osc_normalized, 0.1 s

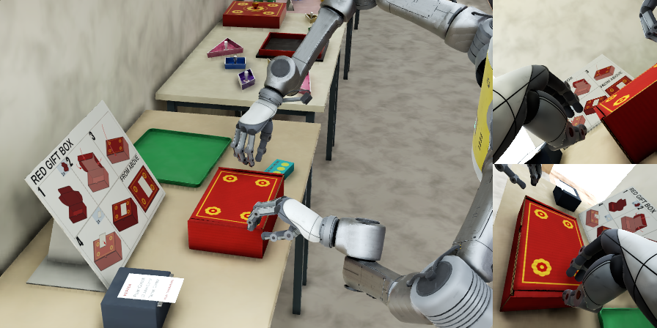R 656 -55 121, 6 9 -99, 48 87 11, 21, tips 16 33 134, 25 69 135, 7 71 136, -11 70 131. L 576 237 103, 77 -13 -63, -61 13 -78, 19, tips 16 -34 133, 25 -69 135, 6 -70 134, -11 -72 131. Base. Camera 342 1422 895, 20 -86 -46, -98 -22 0

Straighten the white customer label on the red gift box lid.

[0.022, 0.004, 0.012, -0.021, 0.008, 0.041, 0.62, 0.000, 0.000, 0.000, 0.000, -0.013, 0.002, 0.000, -0.015, 0.003, 0.000, -0.009, 0.000, 0.054, 0.134, 0.002, -0.002, -0.023, 0.040, 0.54, 0.000, 0.000, 0.000, 0.000, 0.000, 0.000, 0.000, 0.000, 0.000, 0.000, 0.000, 0.000, 0.000, 0.000, 0.000]
